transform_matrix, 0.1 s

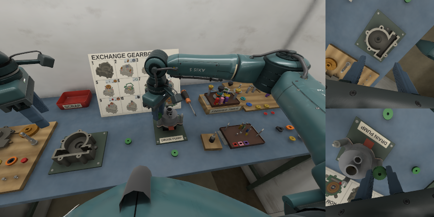R 449 -46 983, -1 1 -100, -73 68 1, 27. L 399 288 1087, 1 0 -100, -91 -42 -1, 58. Base. Head -9 45. Camera 110 -12 1353, 70 -11 -70, -15 -99 0
right matrix: -0.681 -0.732 -0.009 0.449 -0.732 0.681 0.006 -0.046 0.002 0.011 -1.000 0.983; gripper: 0.027
left matrix: 0.422 -0.907 0.008 0.399 -0.907 -0.422 -0.005 0.288 0.008 -0.005 -1.000 1.087; gripper: 0.058
base: 0.000 0.000 0.000
head: -0.149 0.780

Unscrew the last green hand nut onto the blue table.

right matrix: -0.682 -0.731 -0.009 0.449 -0.731 0.682 0.006 -0.046 0.001 0.010 -1.000 0.991; gripper: 0.000
left matrix: 0.421 -0.907 0.008 0.399 -0.907 -0.421 -0.005 0.288 0.008 -0.005 -1.000 1.087
